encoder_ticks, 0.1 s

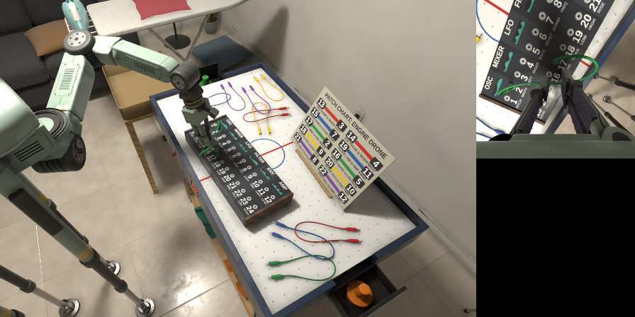R joints -46 106 83 121 71 74 5, 622 -170 880, 4 -23 -97, -98 -17 0, 21. Torso joints 603. Base. Camera 154 -723 1660, 47 41 -78, 66 -75 0
1520,3259,2995,3427,2860,2889,2103,21,603,0,0,2048

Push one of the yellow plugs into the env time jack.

1520,3261,2990,3425,2855,2893,2105,21,603,0,0,2048
